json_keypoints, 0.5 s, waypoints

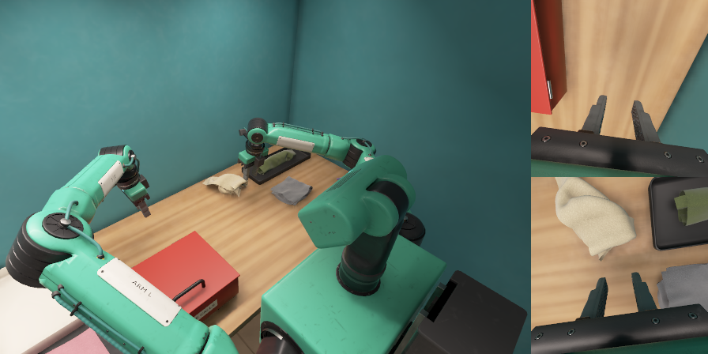R 658 -269 112, 16 2 -99, 0 -100 -2, 35. L 704 142 154, 2 -15 -99, 100 0 1, 37. Base. Camera -63 374 841, 56 -56 -61, -69 -72 3
{"right": {"points": [639.5, -270.6, 230.7, 658.3, -241.1, 112.6, 658.2, -296.2, 111.7]}, "left": {"points": [702.2, 160.2, 272.3, 732.6, 142.5, 154.1, 675.6, 142.2, 153.3]}, "base": [0.0, 0.0, 0.000]}

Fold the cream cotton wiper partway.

{"right": {"points": [644.7, -256.0, 230.7, 663.7, -226.8, 112.6, 663.5, -282.0, 111.8]}, "left": {"points": [701.7, 160.3, 272.7, 732.0, 142.5, 154.4, 675.0, 142.2, 153.6]}, "base": [0.2, 0.1, 0.001]}
